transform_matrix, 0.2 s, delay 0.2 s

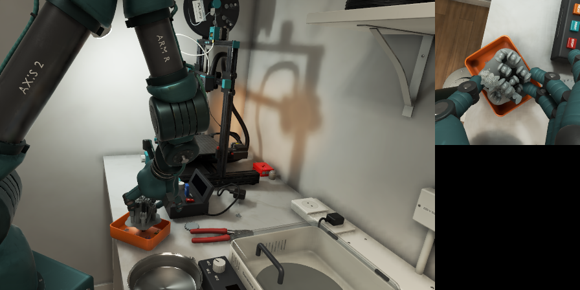R 367 -80 102, 30 48 -82, 85 -53 0, 53, tips 0 -39 144, 35 78 145, 12 35 146, -12 28 147, -35 78 145. Camera -227 -487 493, 89 35 -30, 39 -92 9
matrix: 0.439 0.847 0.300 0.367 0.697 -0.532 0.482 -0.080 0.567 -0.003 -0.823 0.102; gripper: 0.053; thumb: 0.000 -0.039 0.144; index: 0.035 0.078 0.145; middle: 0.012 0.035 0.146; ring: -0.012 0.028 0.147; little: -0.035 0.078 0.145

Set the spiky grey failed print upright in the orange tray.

matrix: 0.429 0.851 0.301 0.367 0.697 -0.524 0.489 -0.079 0.574 0.001 -0.819 0.084; gripper: 0.038; thumb: 0.000 -0.028 0.143; middle: 0.012 0.027 0.145; ring: -0.012 0.018 0.145
